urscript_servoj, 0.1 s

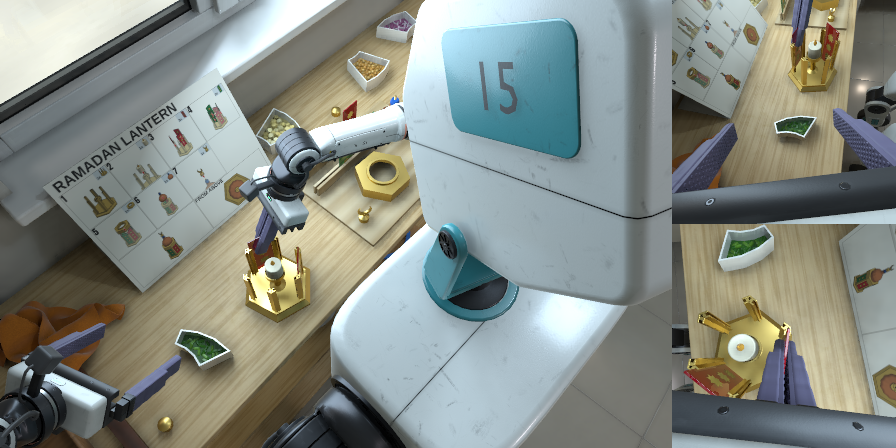R joints 67 22 -76 98 -108 74 -6, 453 44 118, 9 40 -91, 98 -21 0, 2. L joints -1 56 29 115 -80 98 -44, 384 330 243, 28 -61 -74, -91 -41 0, 128. Torso joints 386. Base. Camera 18 248 978, 37 -35 -86, -69 -72 0
servoj([1.1745, 0.3807, -1.3288, 1.7179, -1.8868, 1.2853, -0.0979]) # right
rq_move(250) # right
servoj([-0.0201, 0.9832, 0.5039, 2.0139, -1.3909, 1.7111, -0.7621]) # left
rq_move(0) # left
set_torso([0.386])
set_base([0.000, 0.000, 0.0000])

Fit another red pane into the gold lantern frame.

servoj([1.1635, 0.3811, -1.3362, 1.7122, -1.8971, 1.2726, -0.1033]) # right
rq_move(220) # right
set_base([0.000, 0.000, -0.0002])
